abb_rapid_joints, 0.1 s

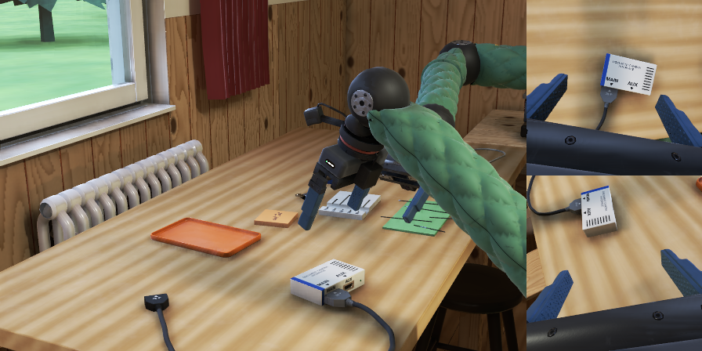R joints 93 -8 -96 104 -123 41 46, 476 511 95, 9 78 -62, 99 -12 0, 110. L joints -35 61 69 120 -96 103 -3, 440 742 162, 41 -6 -91, -13 -99 1, 110. Torso joints 509. Camera -146 1664 539, 59 -76 -28, -79 -61 -2
T_ROB_R: MoveAbsJ [93.4,-7.8,-95.6,104.1,-123.4,40.8,46.4], vmax, fine, tool0;
T_ROB_R: g_MoveTo 110.0;
T_ROB_L: MoveAbsJ [-34.9,60.9,69.4,120.1,-96.3,102.9,-3.3], vmax, fine, tool0;
T_ROB_L: g_MoveTo 110.0;
Set_torso [509.2];

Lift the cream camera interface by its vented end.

T_ROB_R: MoveAbsJ [91.1,-12.9,-96.0,98.9,-126.3,40.4,47.1], vmax, fine, tool0;
T_ROB_L: MoveAbsJ [-34.8,60.6,69.2,120.2,-96.5,102.8,-3.4], vmax, fine, tool0;
Set_torso [512.6];
